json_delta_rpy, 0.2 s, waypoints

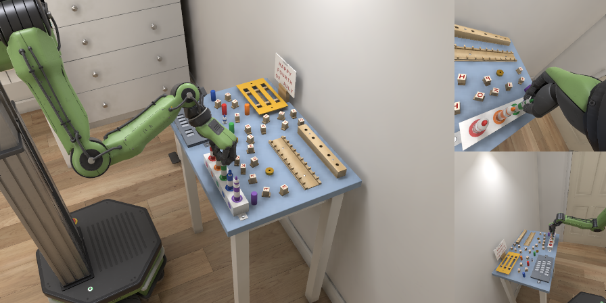R 443 -391 118, -5 -1 -100, 58 -82 -2, 6, tips 15 33 124, 24 55 125, 6 53 125, -10 43 56. Base. Camera 112 -1147 927, 30 66 -69, 89 -45 -4

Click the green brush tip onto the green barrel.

{"arm": {"position": {"x": 0.0, "y": -0.2, "z": -6.1}, "rotation": {"roll": 0.0, "pitch": 0.0, "yaw": 1.0}, "grip": 0.00, "thumb": {"thumb_x": 0.1, "thumb_y": 10.6, "thumb_z": -3.2}, "index": {"index_x": -1.5, "index_y": -6.3, "index_z": -2.4}, "middle": {"middle_x": -0.4, "middle_y": -5.3, "middle_z": -2.8}, "ring": {"ring_x": 0.0, "ring_y": 0.1, "ring_z": 0.0}}}
